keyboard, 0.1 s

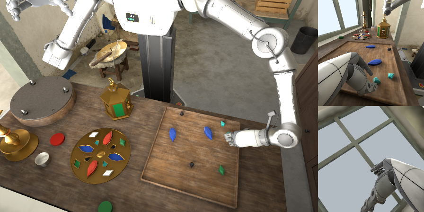R -302 216 507, 43 13 -89, -85 -28 -45, 104, tips 9 -10 133, 25 112 135, 7 113 135, -11 113 131. L 314 768 453, -10 84 54, 98 -1 20, 14, tips 15 -29 134, 17 -72 135, 6 -47 80, -11 -43 71. Base. Camera 806, -2 77 63, 100 2 0

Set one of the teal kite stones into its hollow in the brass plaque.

L> a1 f3 w3 x1
